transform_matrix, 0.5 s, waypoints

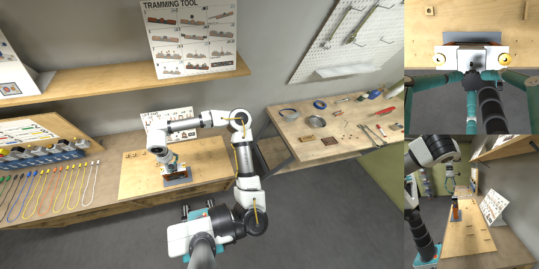R 355 108 299, -1 0 -100, -51 -86 0, 28, tips 0 -21 199, 19 11 199, -17 10 199. Base. Camera 53 -18 1075, 53 -11 -84, -21 -98 0
matrix: 0.860 -0.510 -0.006 0.355 -0.510 -0.860 0.005 0.108 -0.007 -0.001 -1.000 0.299; gripper: 0.028; thumb: 0.000 -0.021 0.199; index: 0.019 0.011 0.199; middle: -0.017 0.010 0.199
base: 0.000 0.000 0.000

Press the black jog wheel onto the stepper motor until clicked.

matrix: 0.860 -0.510 -0.006 0.374 -0.510 -0.860 0.004 0.109 -0.007 -0.001 -1.000 0.293; gripper: 0.013; thumb: 0.000 -0.009 0.195; index: 0.000 0.001 0.192; middle: -0.002 0.002 0.194
